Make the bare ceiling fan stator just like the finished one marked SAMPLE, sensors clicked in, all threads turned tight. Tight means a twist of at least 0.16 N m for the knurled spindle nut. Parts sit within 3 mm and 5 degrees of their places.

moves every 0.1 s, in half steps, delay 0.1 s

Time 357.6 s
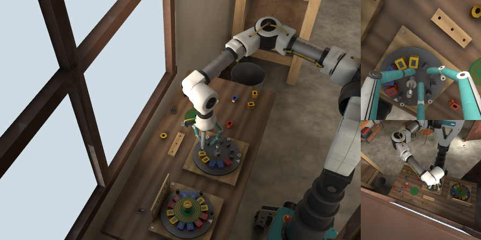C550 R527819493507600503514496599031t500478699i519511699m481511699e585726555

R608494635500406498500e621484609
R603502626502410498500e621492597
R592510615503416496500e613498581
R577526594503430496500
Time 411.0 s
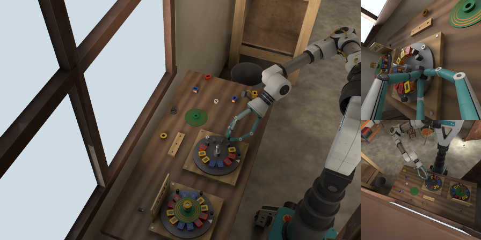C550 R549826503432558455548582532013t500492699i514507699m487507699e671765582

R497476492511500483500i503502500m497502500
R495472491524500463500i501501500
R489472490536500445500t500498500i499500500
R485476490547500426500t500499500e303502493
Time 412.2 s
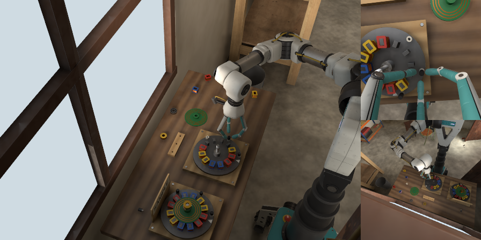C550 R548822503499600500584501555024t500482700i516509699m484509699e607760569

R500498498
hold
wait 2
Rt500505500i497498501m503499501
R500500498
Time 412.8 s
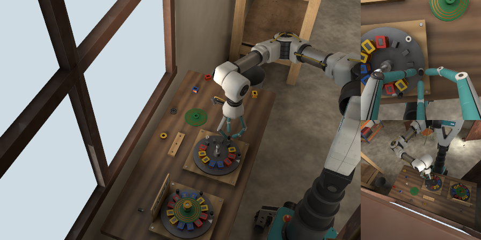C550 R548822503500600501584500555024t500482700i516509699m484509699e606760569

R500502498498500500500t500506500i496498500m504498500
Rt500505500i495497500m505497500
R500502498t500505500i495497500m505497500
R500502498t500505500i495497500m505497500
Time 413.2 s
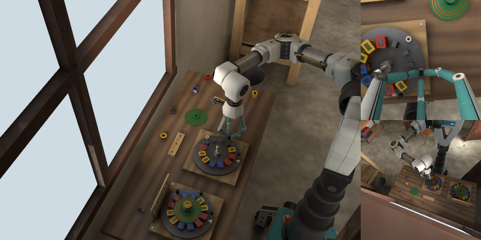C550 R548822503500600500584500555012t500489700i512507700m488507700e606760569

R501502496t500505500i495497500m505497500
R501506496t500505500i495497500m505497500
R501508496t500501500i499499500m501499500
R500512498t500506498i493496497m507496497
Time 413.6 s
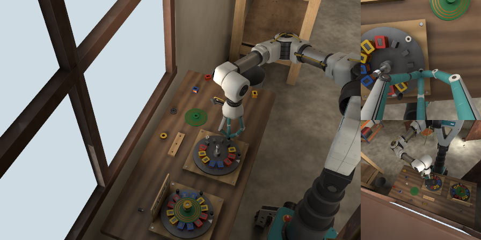C550 R548823503500600500584500555000t500494700i506503700m494504700e606761569

R500514498t500507498
R500516498t500509497i489494496m511494496
R500520498
R500524498
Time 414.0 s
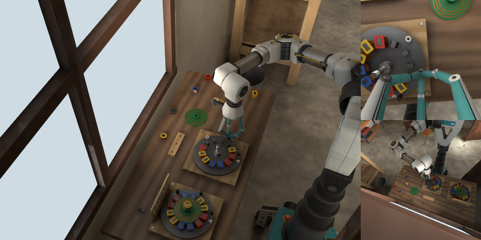C550 R548824503500600500584500555000t500496700i506504700m494504700e607761569

R500530498
R498500498m511493496
R500498498
hold
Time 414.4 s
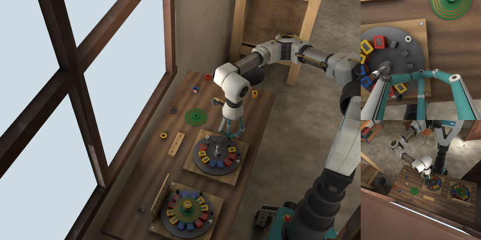C550 R548824503500600500584500555000t500496700i506504700m494504700e606761569

hold
hold
hold
R501480496
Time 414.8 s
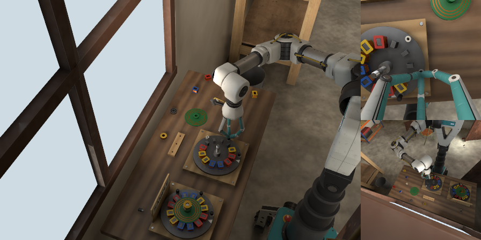C550 R548824503500600500584500555000t500496700i506504700m494504700e606761569

R501464496
R501460496
Rt500509497i489493495m511493495
Rt500510496i487492494m513492494
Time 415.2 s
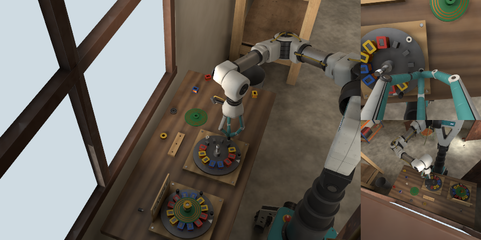C550 R548820503500600500584500555000t500496700i505504700m495503700e606759569

Rt500511495i486491493m514491493
Rt500512495i485490493m515490493
Rt500513495i483490492m517490492
R502496500t500513495
R508482511500496500500t500504497i492495495m508495495
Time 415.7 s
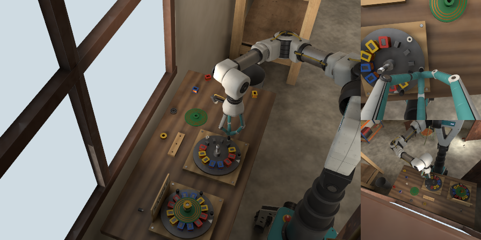C550 R548819503500600500584500555000t500497699i504503700m496504700e606759569

R518468531500490500500t500489500i507504499m493504499
R538470568498472500500t500478500i517510500m483510500
R557482605498456500500t500479501i517511501m483511501
R575500636496442501500i512507501m488507501
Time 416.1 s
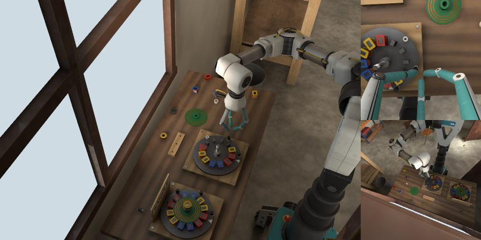C550 R552815511500600499577500563032t500476699i518512699m481512699e613756575

R583512652496436501500t500497500
R588520658494432501500i501500500m499500500
R588522660494430501500t500501500i500499500m500499500
R588522660495430503500
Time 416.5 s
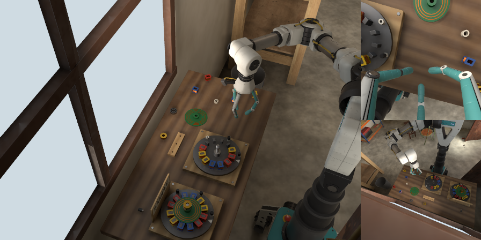C550 R564818535500600496551504586040t500473699i523514700m477514700e639753585

R588522660495430503500
R583522652495434505500
R578522641495438503500
R567522623497446504500
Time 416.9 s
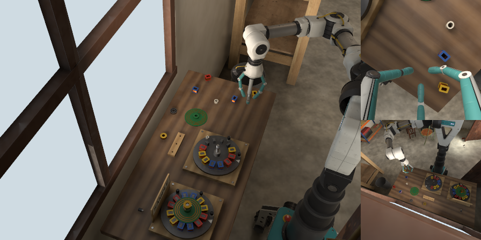C550 R577822558500600493519507598039t500474699i522513700m478513700e662748587

R558524603497456504500
R542526575500472502500
R529528551
R516520527
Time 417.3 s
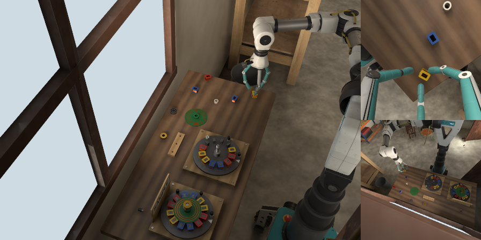C550 R584825572500600491501509600039t500474699i522513700m478513700e671746587

hold
hold
hold
hold
R501514496500496500500
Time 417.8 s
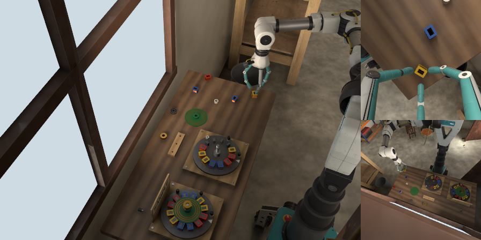C550 R585827574500600492499508600039t500474699i522513700m478513700e673746586

R499528494500494500500
R499540494
R501538496500496500500
R500528498
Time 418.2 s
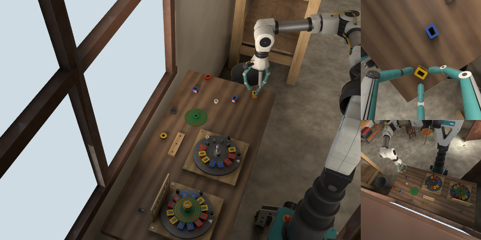C550 R585832574501600491497509600039t500474699i522513700m478513700e673748586

hold
hold
hold
R501498496
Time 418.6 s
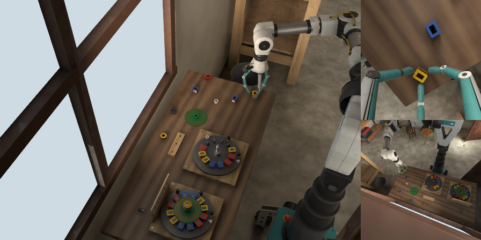C550 R585835574501600491496509600039t500474699i522513700m478513700e672748586

hold
Rt500502500i497498500m502499500
Rt500504500i496497500m504497500
R501498496500500502500t500504500i496497500m504497500
Rt500504500i495498500m504497500
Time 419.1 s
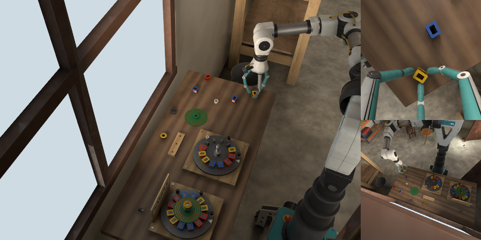C550 R585835574500600491496509600031t500478699i519510700m481511699e672748586

Rt500504500i495498500m504498500
Rt500504500i495498500m504498500
Rt500499500i499500500m501500500
Rt500503499i495497498m506497498
Rt500508498i489493496m511494496
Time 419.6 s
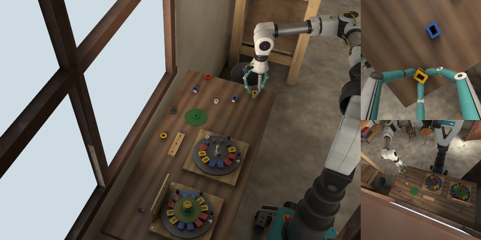C550 R585835574500600491496509600025t500480699i516509700m483509700e673748586

Rt500510497i487492495m513493495
R502494498i487493495
R501470496500504500500
R499440492500510500500t500507498
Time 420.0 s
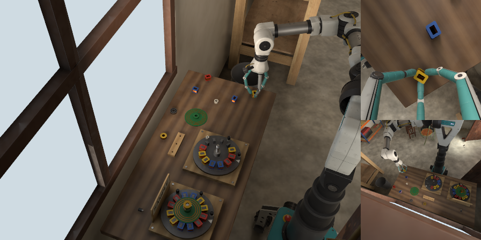C550 R585835574500600491496509600022t500482699i515508699m485508699e673748586

R485408467500522500500e495478503
R471390435502536498500e477480507
R451404394502546498500e444494508
R436432361502550498500e414510508
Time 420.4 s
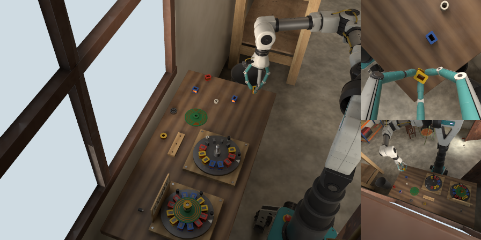C550 R582820567498600492512508599022t500482699i515508699m484508699e670745587

R425462339500552498500e386526504
R420482329500554500500e371532497
R419490324500554500500i487495496m512495496
R417494324500556500500
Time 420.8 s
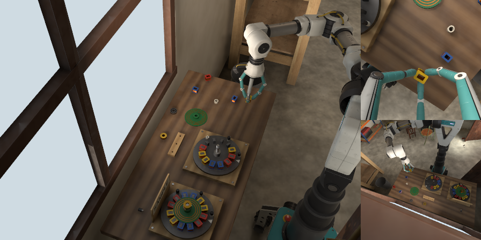C550 R571816546497600493535508593022t500482699i515508699m484508699e656748587

R417496324498556502500
R419496324498556502500
R423498333498552502500
R428500342498548502500
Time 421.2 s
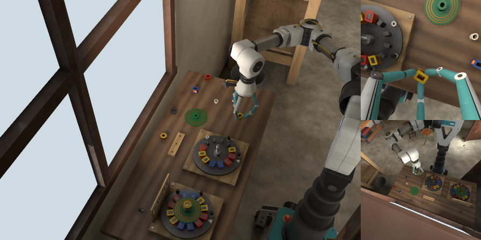C550 R557816516495600494563508578022t500483699i515509699m484508699e625756580

R437508361498542502500
R448516385500534502500
R464526418500524502500
R478530446
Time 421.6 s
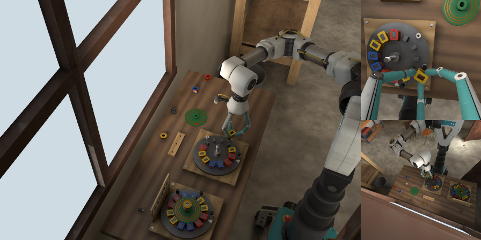C550 R548818497493600494576509564022t500482699i514509699m484508699e608760570

R488526472
hold
hold
R501500496m513496496
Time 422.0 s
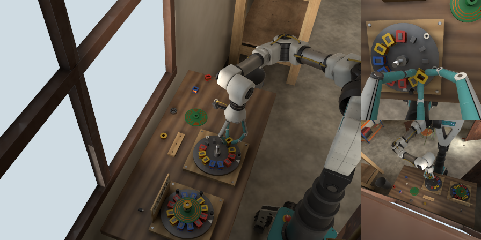C550 R547821494493600494578509562022t500483699i515509699m484508699e606762568

hold
hold
R502498498500496500500
R502500500500492500500
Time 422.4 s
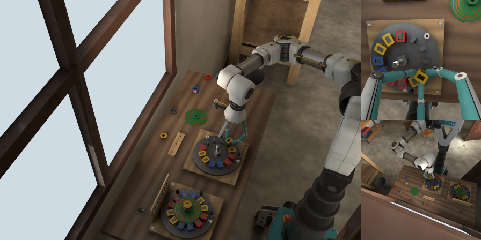C550 R547821494492600494578510562022t500483699i515509699m485509699e606762568

R502502500500490500500
R502508500
R502510498
R500514498
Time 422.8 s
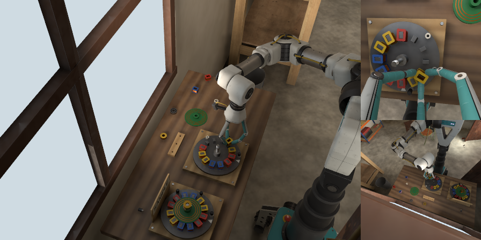C550 R547822495493600494575510565022t500483699i515509699m485509699e606762568

R500514498i486495495
R500514498
R500514498
R500514498
